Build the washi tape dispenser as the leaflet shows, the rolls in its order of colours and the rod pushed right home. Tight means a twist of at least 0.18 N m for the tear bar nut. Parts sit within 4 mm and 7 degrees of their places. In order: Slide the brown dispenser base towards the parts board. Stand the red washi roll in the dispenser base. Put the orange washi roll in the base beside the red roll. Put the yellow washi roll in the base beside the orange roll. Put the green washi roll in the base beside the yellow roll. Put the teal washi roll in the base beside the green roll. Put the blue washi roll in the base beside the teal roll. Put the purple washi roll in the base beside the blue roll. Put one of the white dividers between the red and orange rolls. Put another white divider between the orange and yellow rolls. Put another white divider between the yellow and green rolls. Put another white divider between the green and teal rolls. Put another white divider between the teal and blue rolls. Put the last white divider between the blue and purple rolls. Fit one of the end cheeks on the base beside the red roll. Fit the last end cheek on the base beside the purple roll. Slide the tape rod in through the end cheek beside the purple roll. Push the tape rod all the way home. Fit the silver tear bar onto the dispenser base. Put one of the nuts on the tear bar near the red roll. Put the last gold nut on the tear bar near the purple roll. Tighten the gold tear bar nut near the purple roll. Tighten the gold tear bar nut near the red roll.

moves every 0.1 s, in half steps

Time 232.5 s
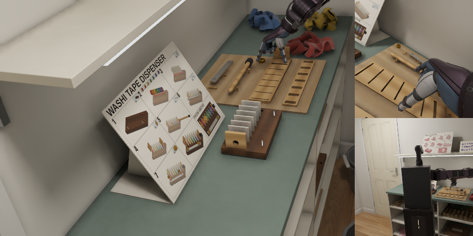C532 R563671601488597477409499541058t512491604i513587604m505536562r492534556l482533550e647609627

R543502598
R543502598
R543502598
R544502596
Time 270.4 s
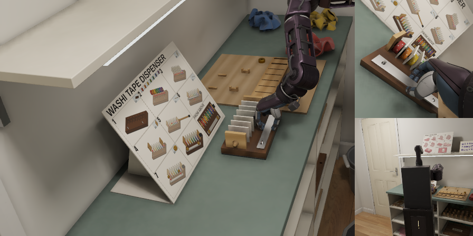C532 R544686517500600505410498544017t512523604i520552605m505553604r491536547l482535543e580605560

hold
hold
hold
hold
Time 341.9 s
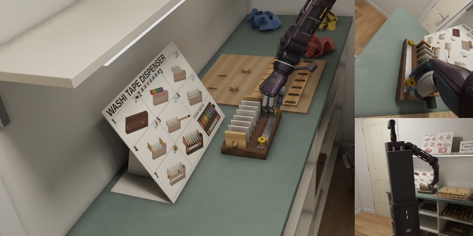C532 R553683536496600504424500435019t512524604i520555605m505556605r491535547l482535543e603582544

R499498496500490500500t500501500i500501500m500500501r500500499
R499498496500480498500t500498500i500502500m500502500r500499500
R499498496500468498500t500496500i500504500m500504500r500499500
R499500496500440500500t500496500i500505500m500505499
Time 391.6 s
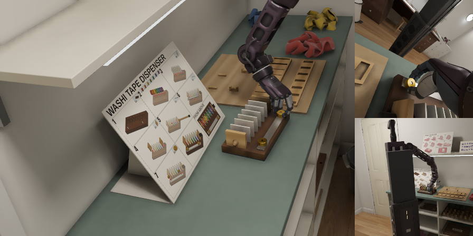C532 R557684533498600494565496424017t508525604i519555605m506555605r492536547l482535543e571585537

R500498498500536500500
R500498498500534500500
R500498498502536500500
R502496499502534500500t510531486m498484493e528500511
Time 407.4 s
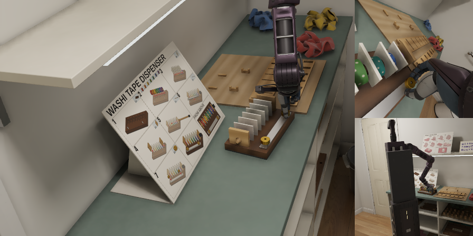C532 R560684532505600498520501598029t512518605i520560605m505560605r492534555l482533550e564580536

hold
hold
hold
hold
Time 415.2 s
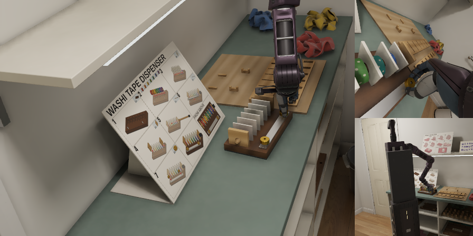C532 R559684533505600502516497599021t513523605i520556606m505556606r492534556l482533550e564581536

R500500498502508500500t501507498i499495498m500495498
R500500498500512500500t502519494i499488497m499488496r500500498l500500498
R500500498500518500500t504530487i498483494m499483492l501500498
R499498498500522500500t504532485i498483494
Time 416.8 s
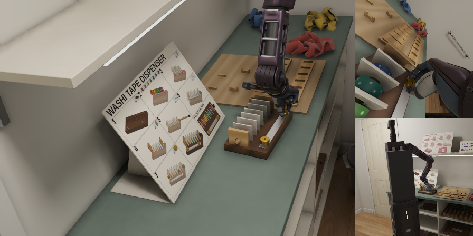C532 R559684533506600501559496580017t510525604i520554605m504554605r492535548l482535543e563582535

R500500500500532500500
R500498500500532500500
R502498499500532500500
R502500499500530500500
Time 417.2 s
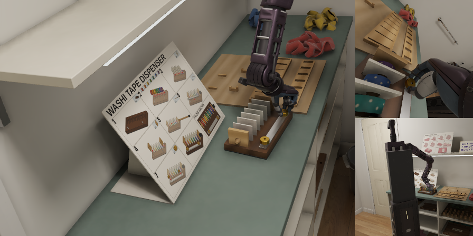C532 R559684533506600499577496564017t510525604i520554605m504554605r492535547l482535543e563582535

R500498498500490500500
hold
hold
hold
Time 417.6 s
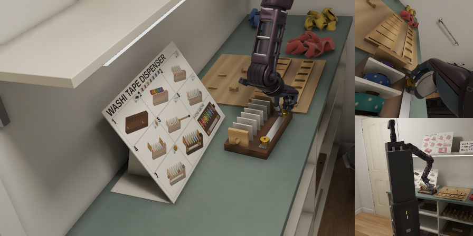C532 R559684533506600499574496567017t512525604i520554605m504554605r492535547l482535543e563582535

hold
R498500500500518500500
R498498500500536500500
R498498500500542500500
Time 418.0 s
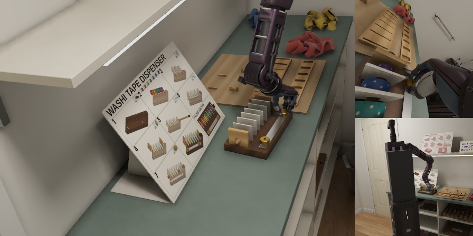C532 R559684533506600498582496557017t510525604i520554605m504554605r492535547l482535543e563582535

R498500500500536500500
R499498498500522500500
Rt511531485i497484494m501483492r499501499
hold
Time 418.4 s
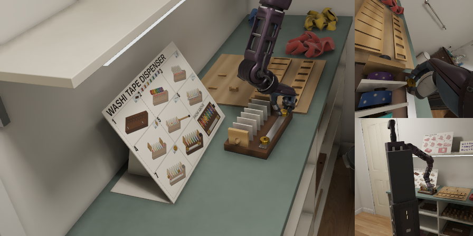C532 R559684534506600497590496543017t509525604i520554605m505555606r492536547l482535543e563582535

hold
R500498500500518500500
R500500502500536500500
R500500502500542500500
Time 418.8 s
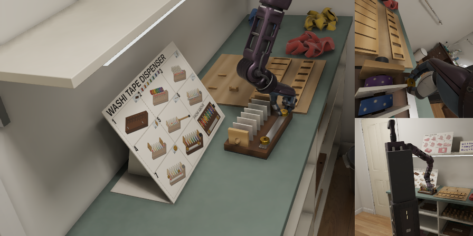C532 R559684534505600496595496531017t508525604i521553605m507556606r491536547l482535543e564583535

R500498500500536500500t513531485
R498498500500522500500
hold
Rt516531485m497481491
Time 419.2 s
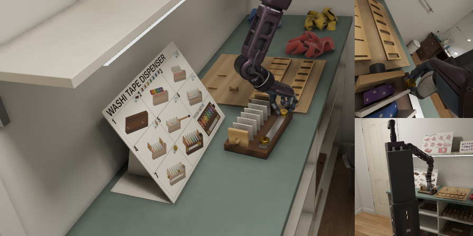C532 R559684534505600495599496514017t508525603i521553605m507556606r491536547l482535543e564583535

hold
Rt513524490i497488496m498485494
R500500498502490500500t503509498i499496499m500495498
R500500498502478500500t498499500i500501500m501501500
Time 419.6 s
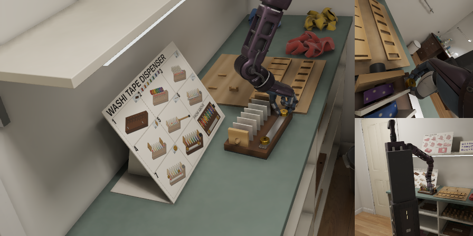C532 R559684534505600496598496517018t509525604i521554605m506556606r491536547l482535543e564583535

R501500496499470504500t498497500i500503500m501503500
R503500497496466507500t499496500i500505500m501505500
R503498497499466506500t502492500i499508500m500507499r500499504l500500502
R503494497500468502500t503494500i499507500m499504499r500499503l500499503
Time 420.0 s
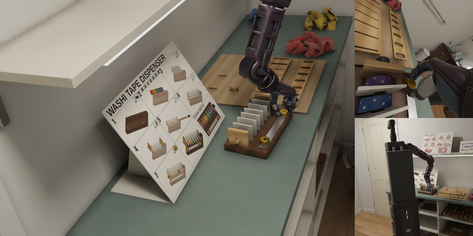C532 R559684534502600496591500541028t508520604i521559605m507562606r491536548l482535543e564581536

R501486496500478500500t504496500i499503500m498501499r500498505l500498505
R500474498500486500500r500500503l500499503
R500462498m499499500r500501503l500500503
R500458498r500500502l501500501
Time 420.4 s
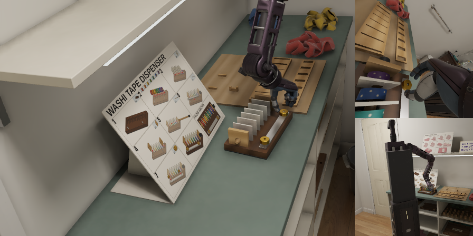C532 R559679533502600496586500551034t512516604i520562605m506563605r491535553l481533548e563576539

R500474498r500500502l501500501
R500490498l501500501
Rr500500501l500500501
Rr500499501l500500501
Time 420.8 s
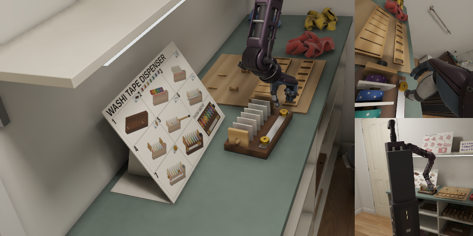C532 R559675533503600496586500551034t512516604i520562605m505563605r491535555l482533549e562573540

R499500496i500501500
R494500484
R483500469
R468502446
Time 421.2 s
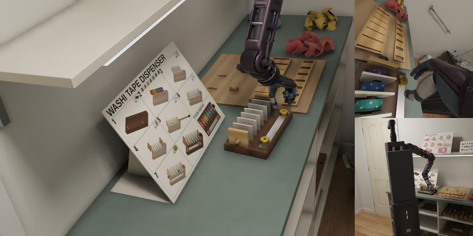C532 R556675529503600496586500551034t512516604i520563605m505563605r491534555l482533550e562574539

R457504427e476530465
R450504413e461528453
R447502408e452526446
R449502410e451522442
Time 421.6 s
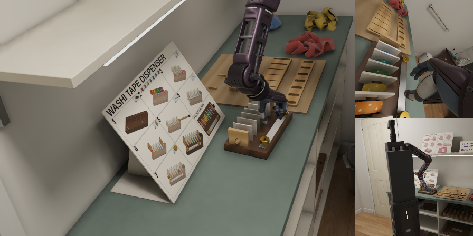C532 R545676511503600496586500551034t512516604i520563605m505563605r491534555l482533550e554580530

R453502420e451516440
R464502439e461508451
R477500461e474504466
R490500481e488500482
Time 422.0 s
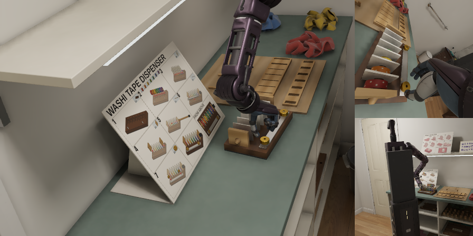C532 R538676500503600496586500551034t512516604i520563605m505563605r491534555l482533550e546582519

hold
hold
hold
hold
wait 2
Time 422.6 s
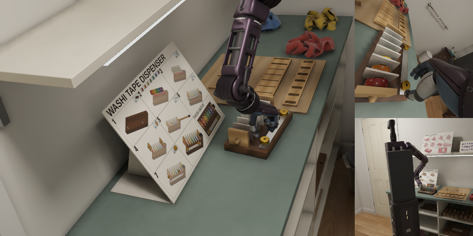C532 R538677499503600496586500551034t512516604i520563605m505563605r491534555l482533550e545582518

R501500496500482500500e491496494
R501502496500462500500e480490482
R501506494500430500500e465484466
R503510495500402500500e456480454
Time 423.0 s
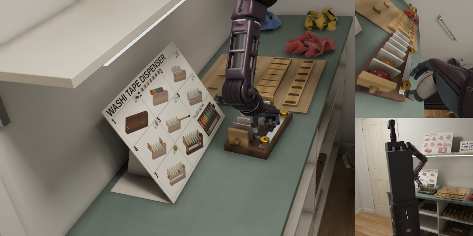C532 R538678499504600496567500574034t512516604i520563605m505563605r491534555l482533550e541580514

R503510495502390500500e467488459
R503510497502396500500e487500472
R505512497500436500500
R504514499500476500500
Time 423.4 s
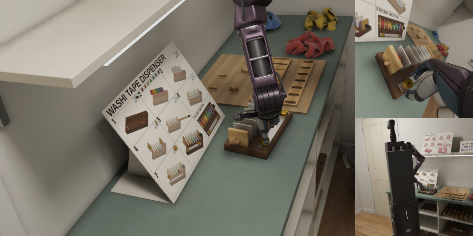C532 R539680498505600500505500600034t512516604i520563605m505563605r491534555l482533550e537580508

R502516500
R500514500
R500508498
hold
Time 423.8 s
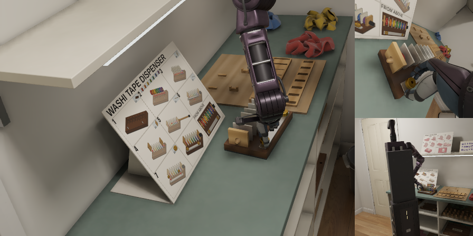C532 R539683498505600500503500600034t512516604i520563605m505563605r491534555l482533550e538582506

hold
hold
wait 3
R502500500500504500500t501510500i500489500m500490500
R501500502500508500500t501503500i500498500m500499500
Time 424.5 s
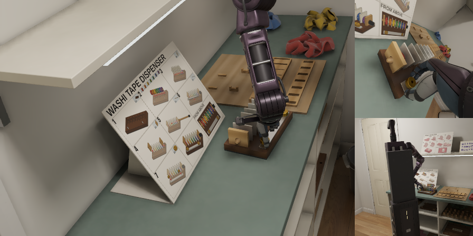C532 R539683498505600500504500600031t512518604i520561605m505561605r491534555l482533550e538582506

R501500502500510500500t500502500i500497500m500497500
R500498500500514500500t500503500i500499500
R500498500500524500500t500503500i500499500m499500500
R502500500500538500500t500503500m500501500
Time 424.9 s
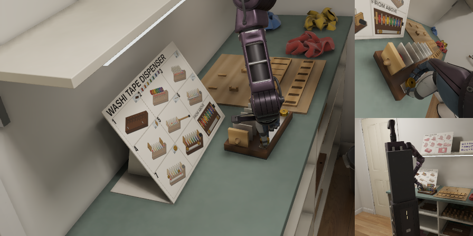C532 R539683499505600499516500599023t513522604i520558606m505558605r491534555l482533550e538582507

R502500500502572500500t500499500i500499500m500499500
R502498500500602500500t501505499i500496499m500496499
R502498500500616500500t501511497i499493498m500494498r500500497l501500498
R502500500500620500500t502515496i499492498m500494498
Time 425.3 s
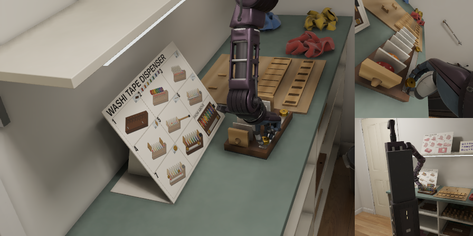C532 R539683499503600497575500566020t512523604i520556605m505556604r491534555l482533549e540583510

R504500501500618500500
R504498499500620502500m500495499r500500498l501500498
R504498499500620502500r500500498
R504500499498620500500r500500498l500500498
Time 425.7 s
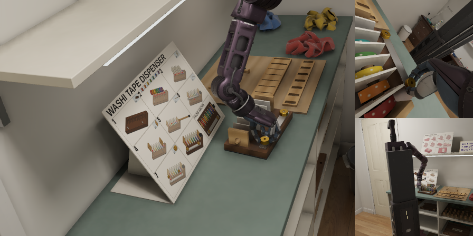C532 R539683499499600496599500483019t512524604i520555605m505555605r491534552l483533547e545583518

R505500497498620500500r500500498l500500498
R505498497500618502500
R505498497500612502500r500501498l500501498
R503498497500606500500
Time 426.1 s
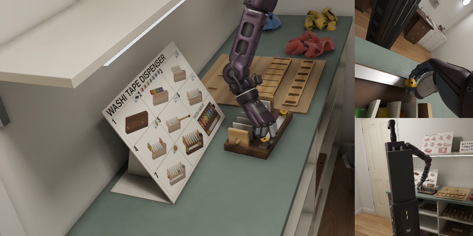C532 R539683499495600498550500413019t512524604i520555605m505555605r492534549l482533545e554580530

R503498497500600500500
R503500497500586502500r500501498l500501499
R502500499500552502500
hold
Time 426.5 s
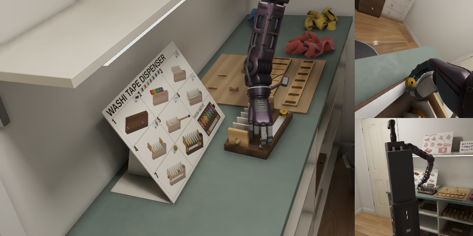C532 R539683499495600501492500400019t512524604i520555605m505556605r492535547l482535543e563579537

hold
Rt503510497r500501500
Rt502508498i499495499m500497499
R501498496500496500500t501503500i500498500m500499500r499500500
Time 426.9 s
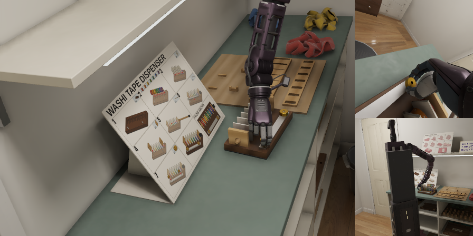C532 R539683499495600501491500400019t512524604i520555605m505556605r492536547l482535543e563579537

R501498496500490500500t500499500i500501500m500501500r500499500
R502500499500480498500t500497500i500503500m500503500
R502500499500468498500t500496500i500505500m500505500
R501500496500440500500
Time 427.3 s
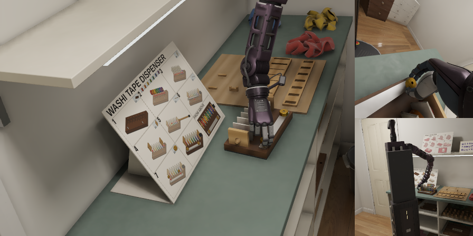C532 R539683499495600500506500400025t512521604i520558605m505559605r492535547l482535543e561579535

R501500496500414500500t500497500r500500501l500500501
R500498498500398500500r500500503l500500503
R500498498502390500500r500499503l500499502
R500500498502386500500t501499500i499501500r500499505l501498504e451512442
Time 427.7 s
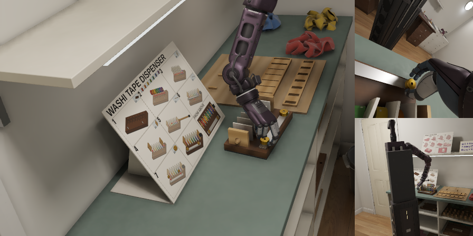C532 R539683499496600496571500429030t512518604i521561605m505561605r492535550l481535545e552581527

R500500498502382499500l500499503
R499498498502380499500r500500504
R499498498502378499500r500500502l500500501
R499500498500380500500r500500502l500500501
